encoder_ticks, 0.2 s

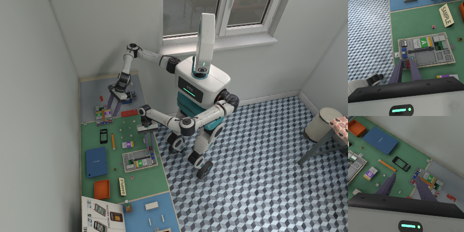R joints 104 70 -99 115 -108 72 53, 528 -336 982, 50 -3 -87, -7 -100 0, 70. L joints 86 -9 -101 72 -110 104 141, 484 1 869, 26 45 -85, 87 -49 0, 23. Torso joints 346. Base. Camera 950 604 2122, -47 -42 -77, -71 71 5
3228,2841,918,3357,823,2866,2645,70,3028,1946,903,2866,795,3229,3654,23,346,0,0,2048

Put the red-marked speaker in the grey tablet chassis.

3228,2841,918,3357,823,2866,2645,70,3024,1952,900,2864,792,3224,3654,20,346,0,0,2048
